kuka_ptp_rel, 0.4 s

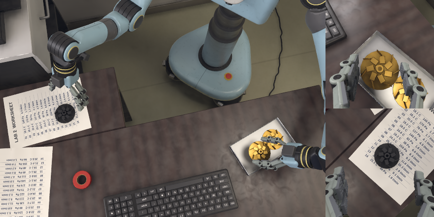R joints 66 6 71 6 -103 -4, 728 -285 101, 41 2 -91, 5 -100 0, 104. L joints 38 45 90 85 -104 -62, 525 364 59, 14 -62 -77, -98 -22 0, 70. Torso joints 254. Camera 822 161 1038, -24 -16 -96, -53 85 0

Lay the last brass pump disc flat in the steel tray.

R: PTP_REL {A1 -0.03, A2 -0.04, A3 0.14, A4 -0.05, A5 -0.09, A6 0.01}
L: PTP_REL {A1 -0.88, A2 1.20, A3 0.33, A4 1.17, A5 0.59, A6 -0.46}
L: GRIP(65.3)
